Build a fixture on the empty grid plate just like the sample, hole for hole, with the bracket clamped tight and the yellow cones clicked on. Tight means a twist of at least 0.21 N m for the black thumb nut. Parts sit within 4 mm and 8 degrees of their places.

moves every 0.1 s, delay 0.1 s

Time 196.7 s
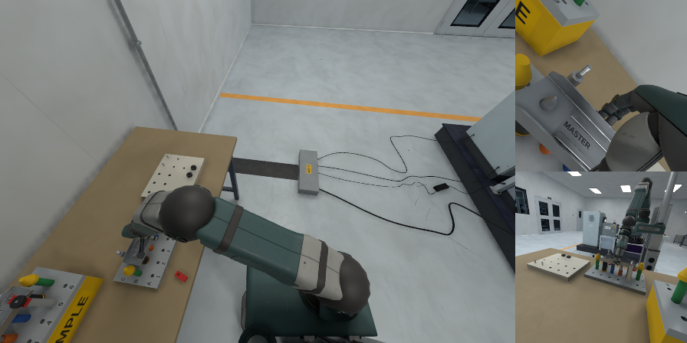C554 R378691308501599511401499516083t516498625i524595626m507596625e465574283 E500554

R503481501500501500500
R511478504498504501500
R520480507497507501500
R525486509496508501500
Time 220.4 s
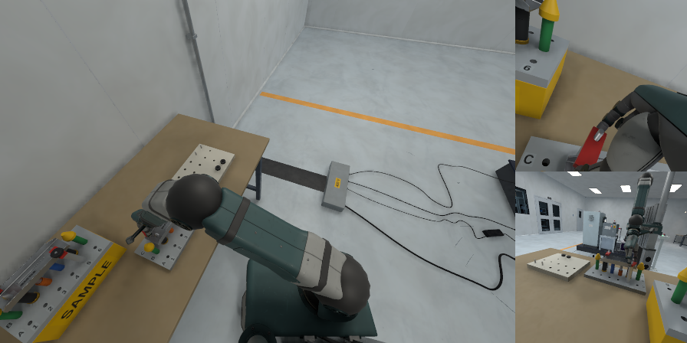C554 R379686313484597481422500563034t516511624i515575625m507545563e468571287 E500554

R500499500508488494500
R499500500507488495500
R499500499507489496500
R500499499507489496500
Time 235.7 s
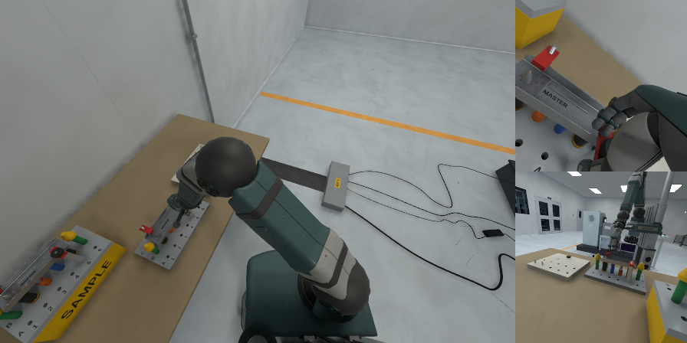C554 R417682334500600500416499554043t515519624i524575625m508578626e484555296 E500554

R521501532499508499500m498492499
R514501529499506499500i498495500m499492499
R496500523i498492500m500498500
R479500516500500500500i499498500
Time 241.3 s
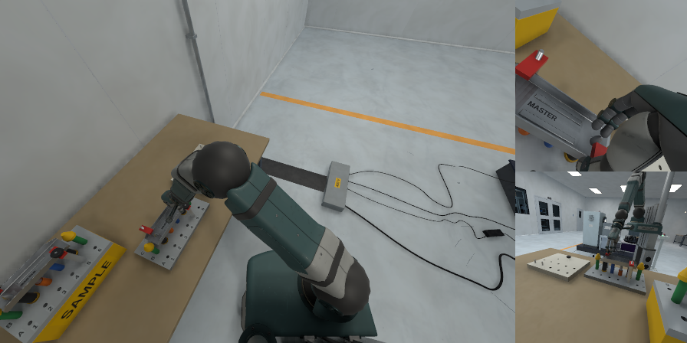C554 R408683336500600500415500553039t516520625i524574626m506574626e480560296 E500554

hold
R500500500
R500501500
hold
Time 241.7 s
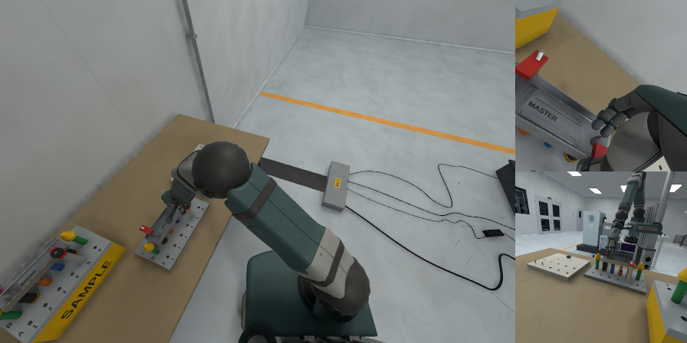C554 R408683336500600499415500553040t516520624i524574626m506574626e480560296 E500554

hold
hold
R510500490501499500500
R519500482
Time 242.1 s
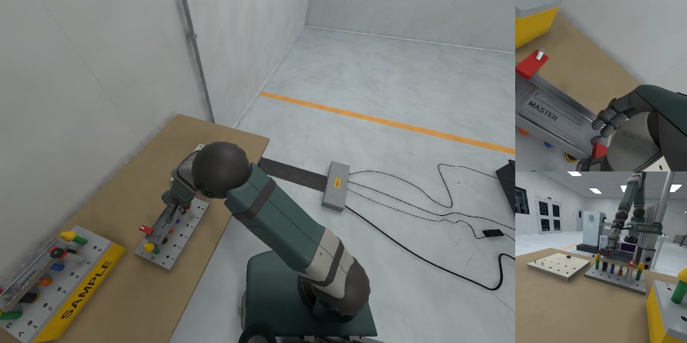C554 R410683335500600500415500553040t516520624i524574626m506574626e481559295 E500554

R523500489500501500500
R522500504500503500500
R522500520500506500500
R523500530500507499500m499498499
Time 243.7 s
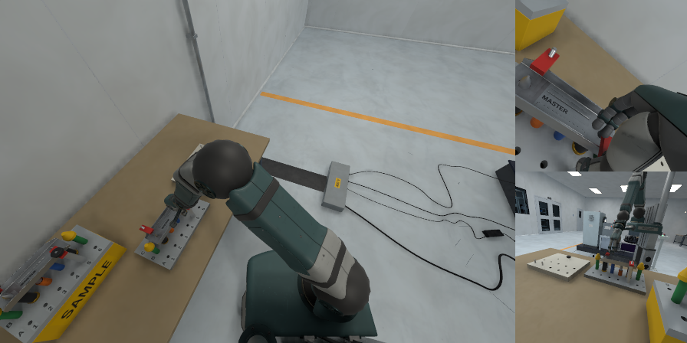C554 R414683332500600500415500553039t517520624i524574625m506574625e482557295 E500554

R522501519500506500500t498499500
R522501529500508500500
R521501532499507499500m499492498
R512501529499506499500m500494499
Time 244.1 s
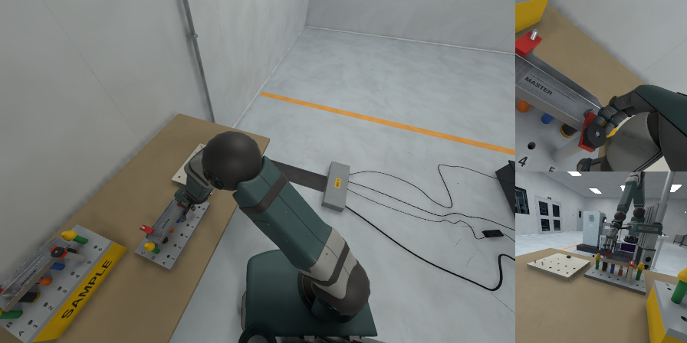C554 R422683342500600500420500560043t515519624i525579626m506575625e486556299 E500554

R492500523500502500500i499494500m500499500
R477500514i500498500
R476500495500496500500
R481499479500494500500i500501500
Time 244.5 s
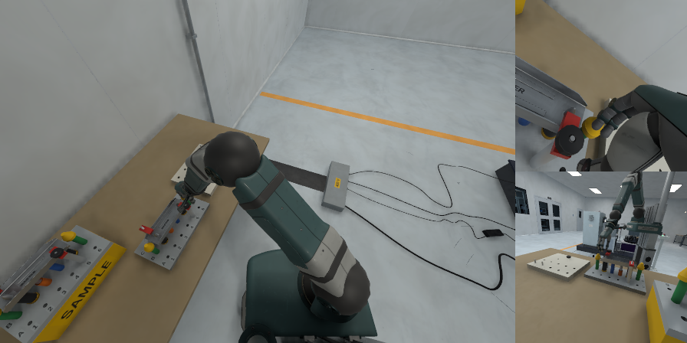C554 R416683346500600500420500560040t515519624i524574625m506574625e484560300 E500554

R481499472500493500500i500501500
R480500470500494501500t509501501
R492500471500496501500t515506501
R509499476500498500500t515512500
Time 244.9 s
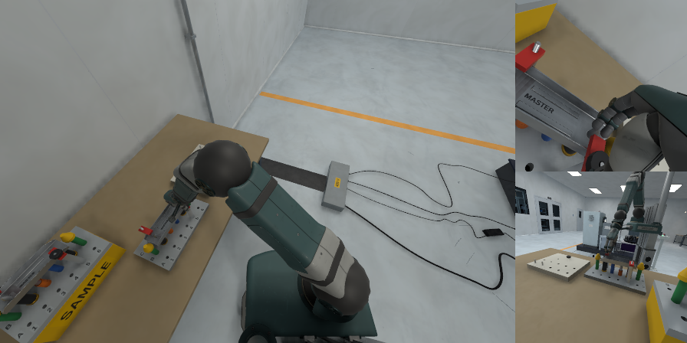C554 R410683335500600500415500553043t514517625i524574625m506574625e481559296 E500554

R522499490500501500500t503504500
R524499505500503500500t499500500
R523501519500506500500
R523501530500508500500
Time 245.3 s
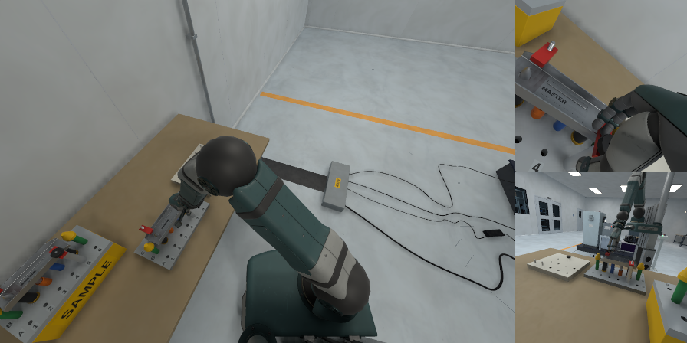C554 R418683335499600501417499555043t516520624i524574625m509581626e484556296 E500554

R521501534499508499500
R514500529499506499500m499492498
R500500517i499494499m500498499
R490500505501499500500i500498500
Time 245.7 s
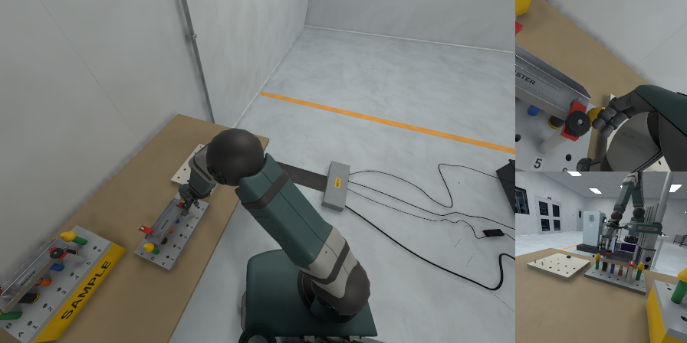C554 R422683345500600499422500562039t516520624i524574625m506573625e486557300 E500554

R488500493505491498500m500501501
R489500485508484496500i500501500
R490500483510481495500
R491501485511481495500
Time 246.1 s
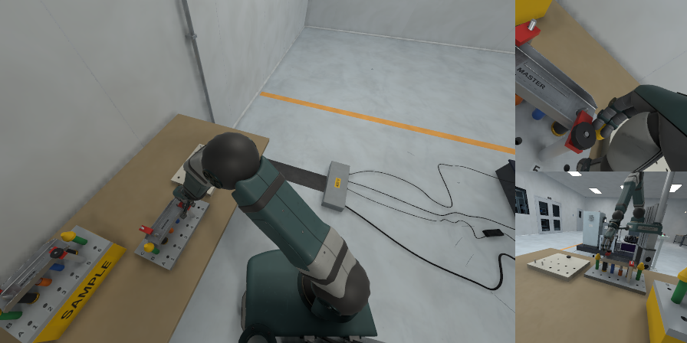C554 R418683341504599510411499545040t516520624i524574625m506574626e483558298 E500554

R494501491510483495500
R498500495509486496500
R500500498505492498500
R500500499502497499500
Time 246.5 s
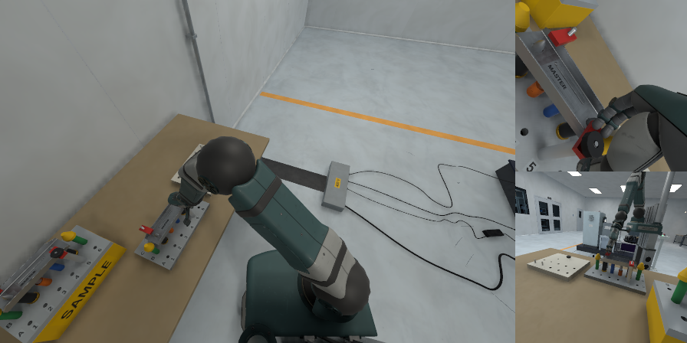C554 R416683339506597523404500527040t516520624i524575625m506574626e482558296 E500554

hold
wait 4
R501499499
hold
hold
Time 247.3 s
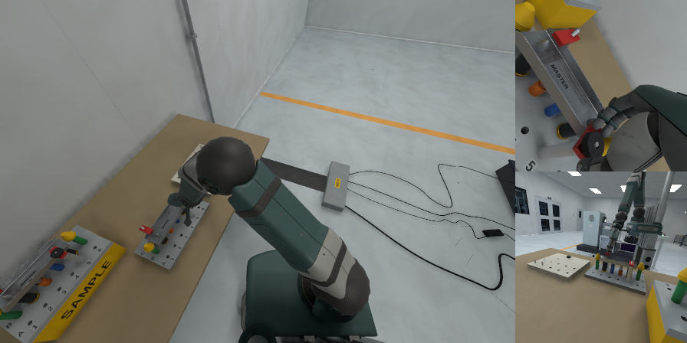C554 R416683339506597524403500526040t516520624i524575625m506574626e483557296 E500554

hold
Rt499505500i500496500m500494500
hold
Ri500496500m500494499
Rt500504500i500496500m500494499
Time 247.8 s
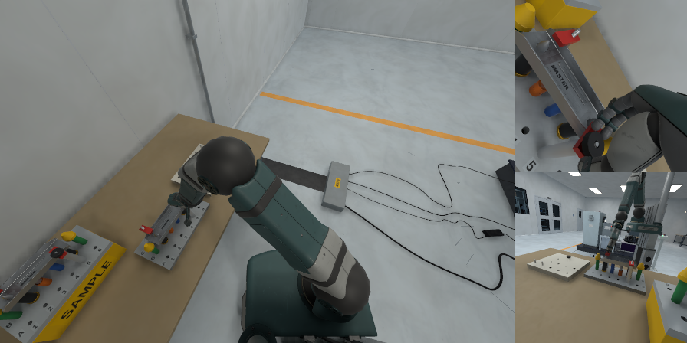C554 R416683339506597524403500526032t515524624i524571625m506569626e482557296 E500554

Rt500504500i500496500m500499500
R500500500t500499500i500496500
Ri500496500
Rt501506499i500499500m500496499
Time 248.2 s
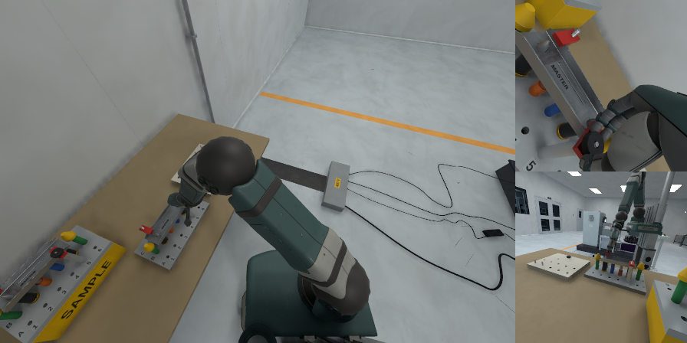C554 R416683339506597524403500526029t515524624i524567625m506568626e482557296 E500554

Rt502519495i499493498m500491497
Rt502525493i498490497m499489496
Rt502523493
Ri498490497m499488495
R500500501499501500500i499489497
R500499501496505501500t502523493
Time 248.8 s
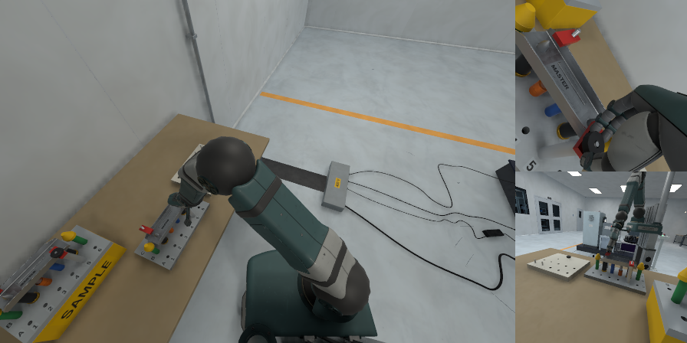C554 R416683339507597523404500526024t515527624i523566625m505566625e482558296 E500554

R500499502493510503500
R500499502492512503500t502524492
R501499502492512503500t503525492i498489497
R501499503492512504500t504528490i498488496m500487495
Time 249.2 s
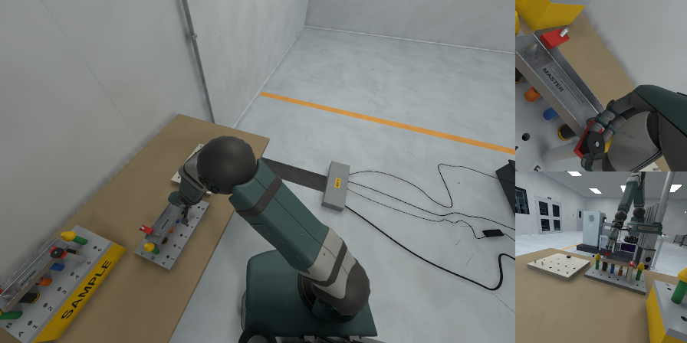C554 R416683339506599513408500539023t513527624i524565625m506566625e483558297 E500554

R501499503493512504500t506531488i497486495m500485494
R501499503493512505500
R501499503493512505500t508531488
R502499503493513505500t509531488
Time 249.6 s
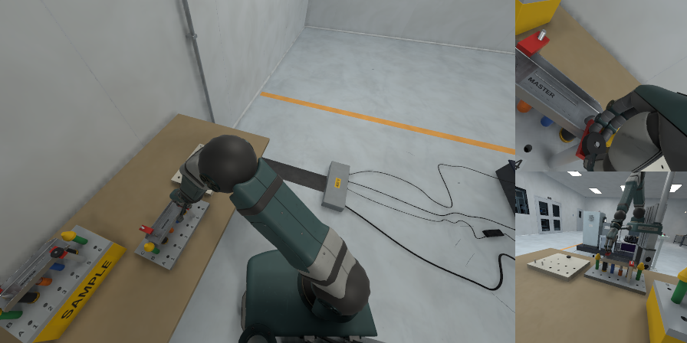C554 R416683339501600502416500555022t510528624i524564625m506566625e483558298 E500554

R502500503493513505500
R502500503493513506500
R503500503493513506500t512531488
R503500503494513506500
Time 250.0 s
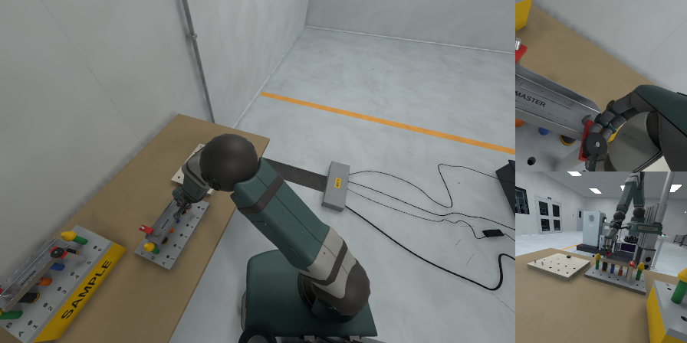C554 R416683339492599492428500569022t508528624i524564625m506566625e484558298 E500554

R503500503494512506500t514531488
R503500503496508504500
R502500502
Rt515531488m499484494
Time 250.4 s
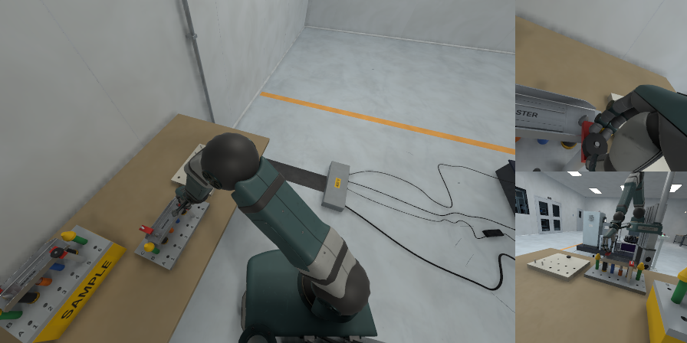C554 R416683339484598487437500578022t509528624i524564625m506566625e484558299 E500554

hold
Rt513524492i498490496m499488495
Rt504508498i499496499m500496499
Rt499499500i500501500m500501500
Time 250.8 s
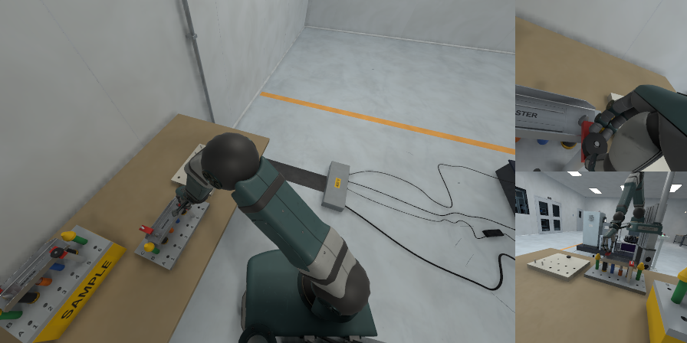C554 R416683339484598487437500578023t509528624i524565625m506567625e484558299 E500554

Rt499497500i500503500m500503500
Rt500496500i500505500m500505500
Rt504491500i499509500m500508500
Rt505493500i499507500m500505500
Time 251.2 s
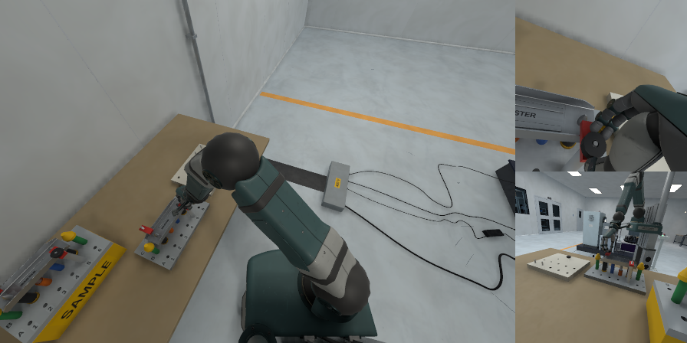C554 R417683340484598487437500578034t509522624i524571625m506572625e484558299 E500554

Rt505496500i499503500
R500500500501498500500t503500500
R499500499505490495500
R498500498510481490500
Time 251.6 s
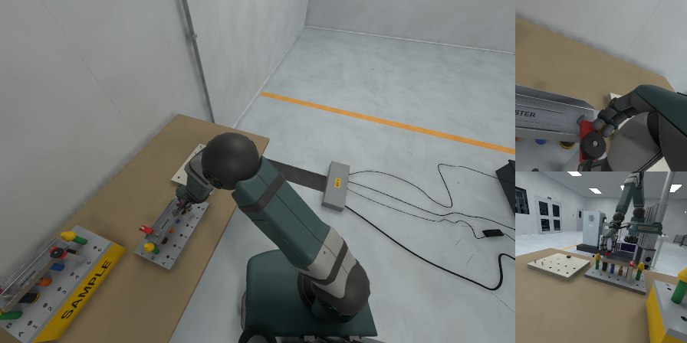C554 R417683340488599489433500574041t514519624i523574625m506575625e484558299 E500554

R498499498513477489500
R498499498514476490500
R498500497514476491500
R499500496514477492500
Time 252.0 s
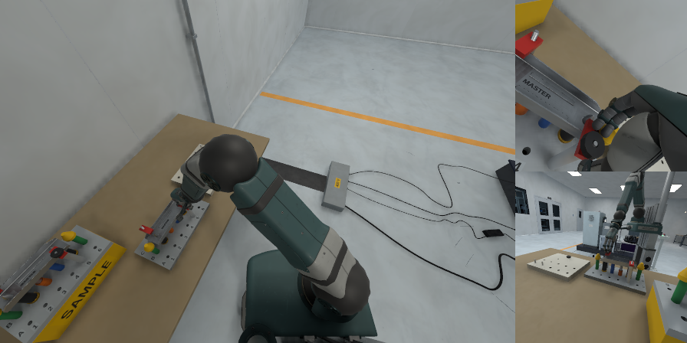C554 R416683340503600508412499547041t514519624i523574625m506575625e483558297 E500554

R499500497513481494500
R500500498510486496500
R500500499505492498500
R500500499
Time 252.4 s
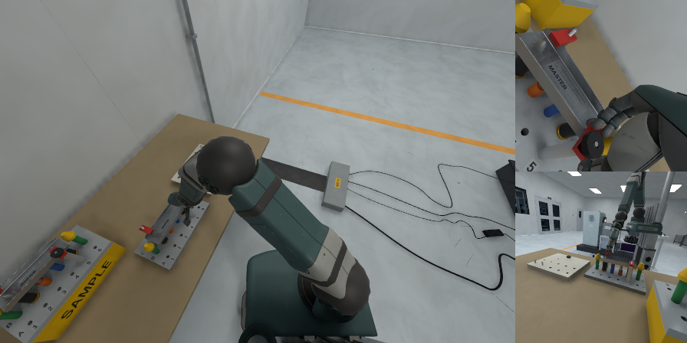C554 R416683339507597523404500526040t514519624i523574625m506575625e482557296 E500554

R500500500500500500500
hold
Rt501504500i500496500m500496500
hold
Ri500496500m500496500
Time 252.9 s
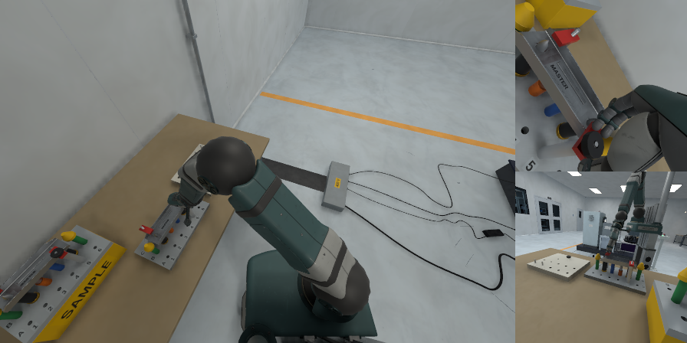C554 R416683339507597523404500526035t515522624i523571625m506572625e482558296 E500554

Rt500503500i500496500m500496500
Ri500496500m500496500
Rt500503500i500496500m500496500
Ri500501500m500496500
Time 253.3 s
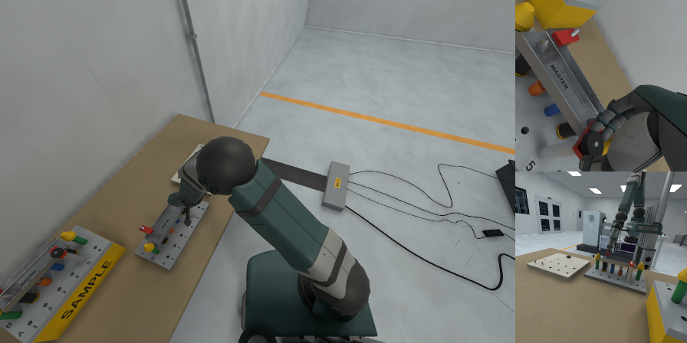C554 R416683339507597523404500526028t515524624i524567625m506567625e482558296 E500554

Rt500498500m500496500
Rt500504499i500497499m500498499
Rt501516496i499491498m500494497
Rt502518496i499491498m500493497
Rt502514497
R500500500500501501500t502517496i499491498m500492497
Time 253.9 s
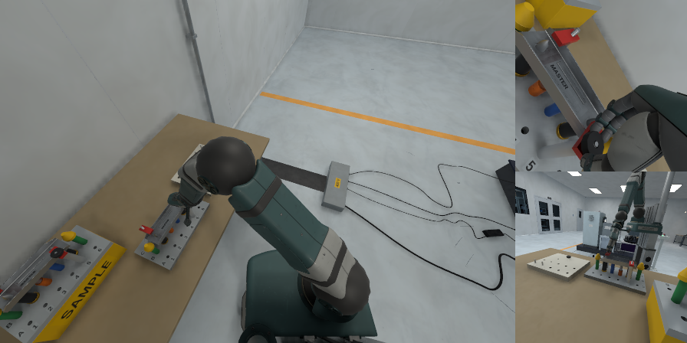C554 R416683339507597523404500526025t515526624i524566625m506565625e482558296 E500554

R500499500497505501500t502520494i499489497m499490496
R501499501493509502500t502521494
R501500502492512503500t503524493i498487497m499488496
R501499502492513504500t505525492i498487496m500487495
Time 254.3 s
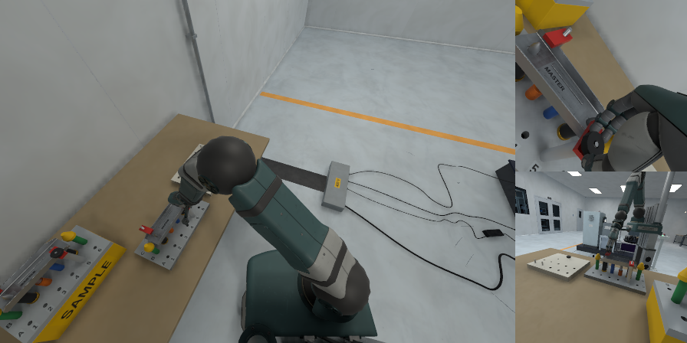C554 R416683339506599515407500537024t512527624i524565625m506565625e483558297 E500554

R501499502492512504500t506529490i498486496m500486495
R501500502492512504500t508530489i498485495m500484494
R502500502492512504500
R502500502493512504500t510531488
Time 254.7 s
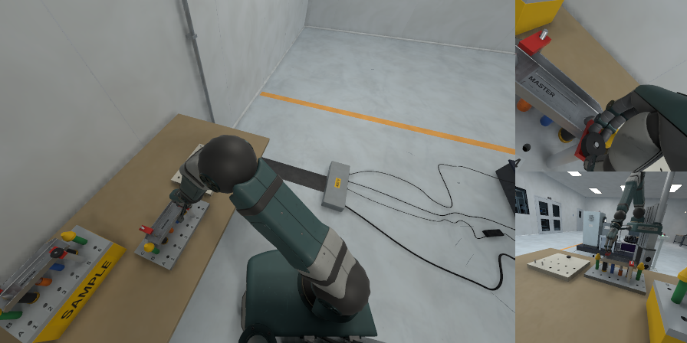C554 R416683339502600503415500553023t510527624i525564625m507566625e483558298 E500554

R502500502493513505500t511530488
R502500502493513505500t513530489
R502500502493513506500
R502500502493513506500
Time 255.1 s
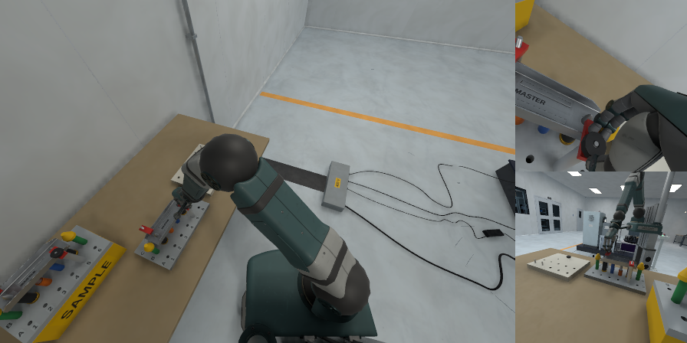C554 R416683339493600493426500567022t509528623i525564625m507566625e484558298 E500554

R502500502494512506500t515530489m498483493
R503500502494511506500
R503500502496508504500
R502500502
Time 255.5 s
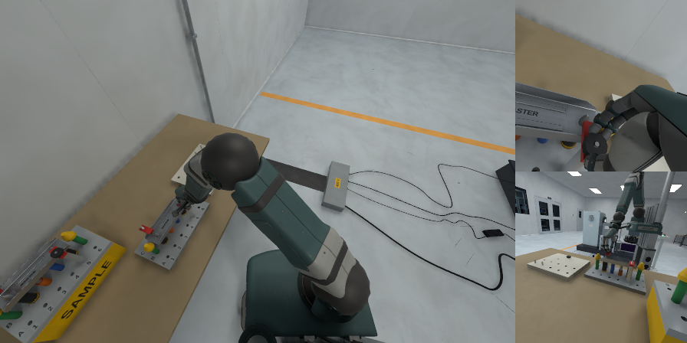C554 R416683339484598487437500577022t510528623i525563625m506566625e484558299 E500554

Rt515530488i496486495
hold
hold
hold
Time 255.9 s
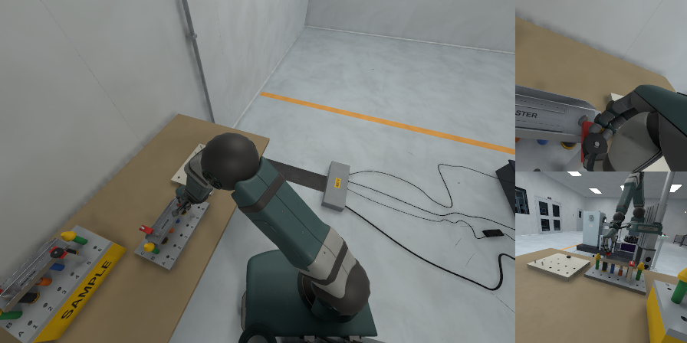C554 R416683339484598487437500577022t512528624i524564625m506566625e484558299 E500554

R502500503
R503500503
Rt514531488
hold
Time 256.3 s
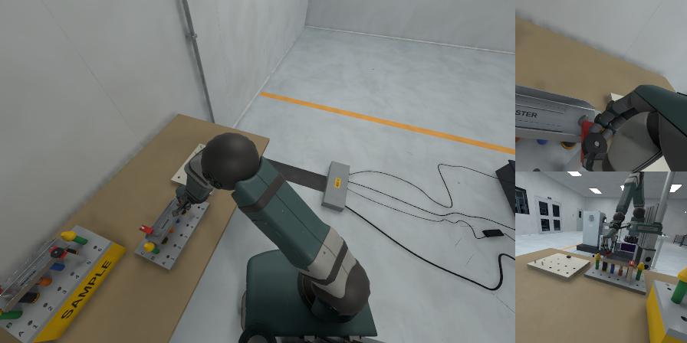C554 R417683339484598487437500577023t513527624i524564625m506566625e484558299 E500554

hold
Rt509519494i498490497m500490496
Rt501503499i500498499m500498499
Rt499498500i500502500m500502500
Rt500497500i500504500m500503500
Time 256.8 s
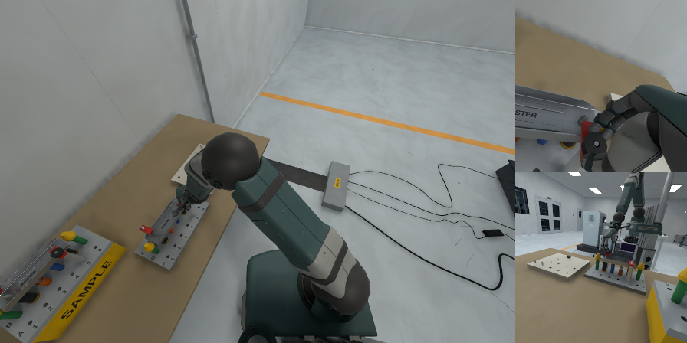C554 R417683340484598487437500578026t513526624i525566625m506567625e484558299 E500554

Rt500493500i500508500m500507500
Rt501492500i499509500m500507500
Rt501495500i499506500
Rt501499500i499502500
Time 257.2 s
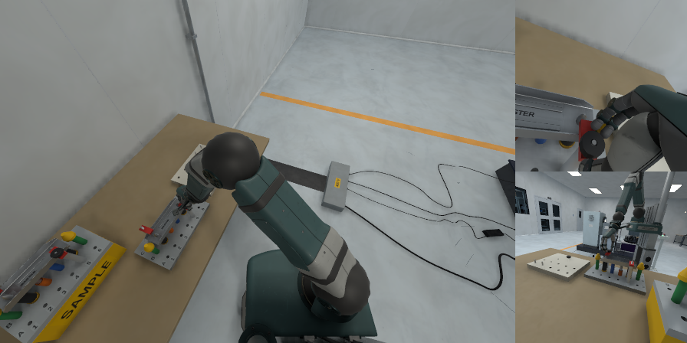C554 R417683340484598487437500578042t514518624i524575625m506574625e484558299 E500554

Ri500499500
Ri500499500
hold
Rt501500501
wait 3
R499500499
hold
hold
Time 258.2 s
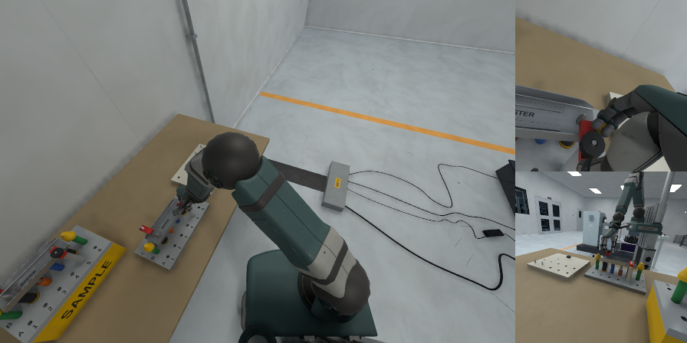C554 R417683340484598487437500578041t515519625i524574625m506575625e484558299 E500554

hold
R501490502t500498500i500502500m500502500
R502481505
R505482514501501499500m500501500
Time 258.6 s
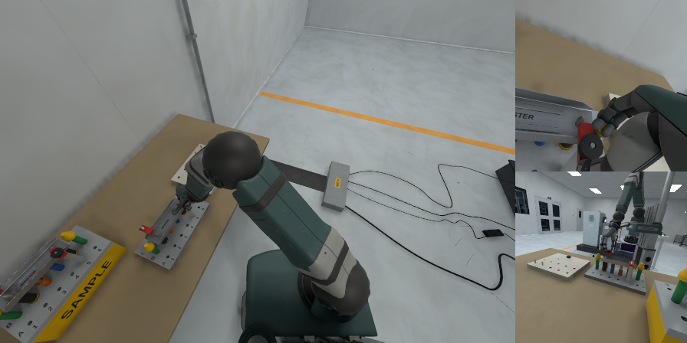C554 R417679341484598487438500578043t515518625i524576625m506576625e486555298 E500554

R509490525502502499500
R511500538502503498500
R514507547502503497500
R516511550503503497500
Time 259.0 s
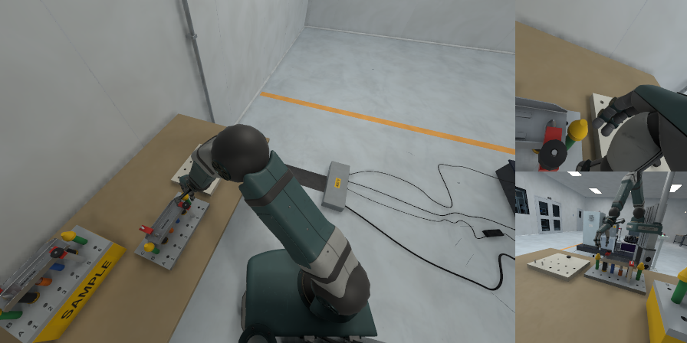C554 R421678355487599490441500580044t515517625i524576625m506576625e489557304 E500554

R517512551503503497500
R517513551503503497500
R517514550503503497500
R517515550503502496500
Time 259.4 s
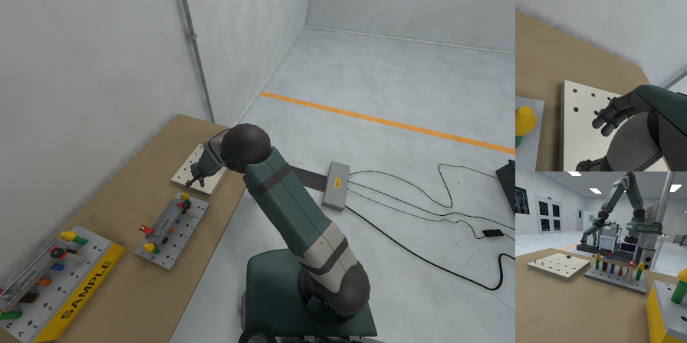C554 R428684376491599495444500583044t515517625i524576625m506576625e490566314 E500554

R517516550503502496500
R517517550503502497500
R516517548503501497500
R515517545502501497500
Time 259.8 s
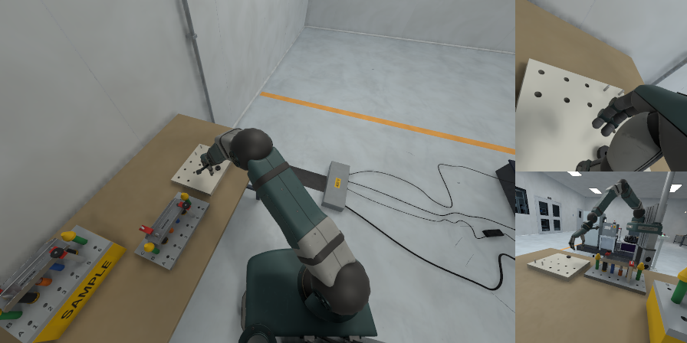C554 R435691397497600498446500584044t515517625i524576625m506576625e493578324 E500554

R514517540502501497500
R510516528
R506514516
R503509507501500500500
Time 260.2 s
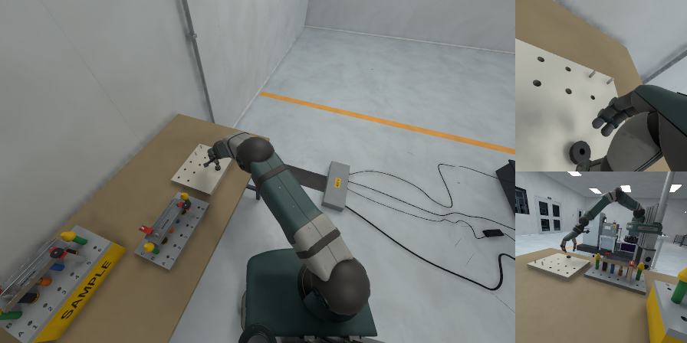C554 R439698410500600499447500585044t515517625i524576625m506576625e494590329 E500554

R502506503
hold
hold
hold
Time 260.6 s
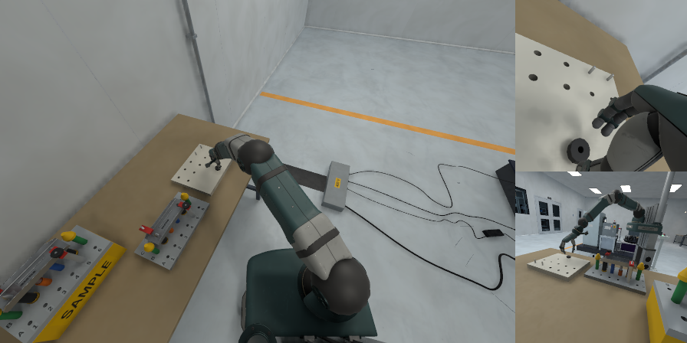C554 R439700410500600500447500585044t515517625i524576625m506576625e494592330 E500554

R499508499
R498517499
R499521500
R500519500
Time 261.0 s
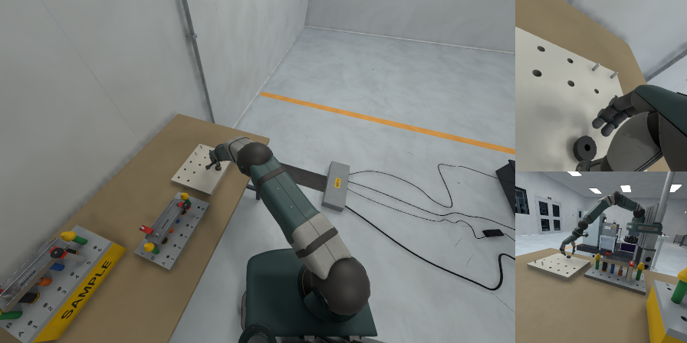C554 R439705410500600500447500585044t515517625i524576625m506576625e494597330 E500554

R500512500
hold
hold
hold
Rt500506500i500495500m500495500
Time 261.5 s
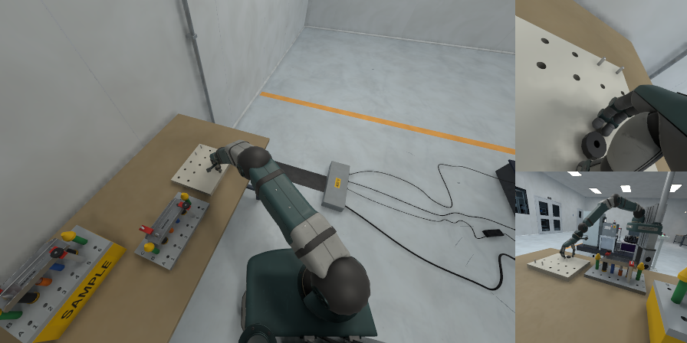C554 R438708410500600500447500585044t515517625i524576625m506576625e493599331 E500554

hold
Rt500506500i500495500m500495500
Rt500506500i500495500m500495500
Rt500505500i500495500m500495500
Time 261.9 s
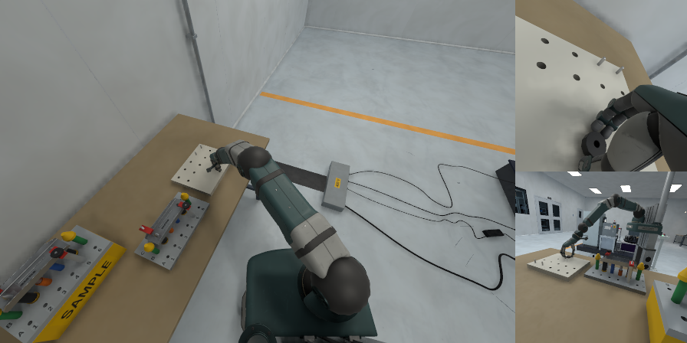C554 R438708410500600500447500585031t515524625i524570625m506570625e493599331 E500554

Rt500505500i500495500m500495500
Rt500501500i500494500m500501500
Rt500505498i499498499m500499499
Rt501511497i499497499m500496499
